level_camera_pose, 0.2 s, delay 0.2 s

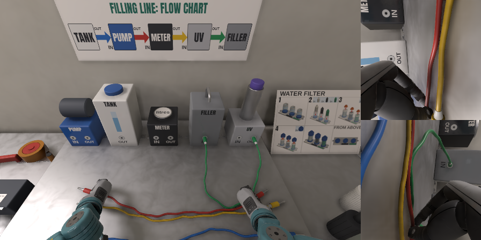R 260 583 255, 60 68 43, -53 -6 84, 0, tips 15 37 125, 16 56 126, 7 44 75. L -313 587 275, -67 68 29, -36 5 -93, 0, tips 14 -36 125, 16 -57 126, 6 -44 74. Base. Head 0 41. Camera 600, 0 66 76, 100 0 0
R565646314560568543447494584000t500500500i500500500m500500500 L422647319433568529464505407000t500500500i500500500m500500500 B500500500 E500500

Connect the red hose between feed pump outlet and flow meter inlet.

R566646312560568542447494584000t501509497i502490497m500500497 Lt502485497i502517495m500500497
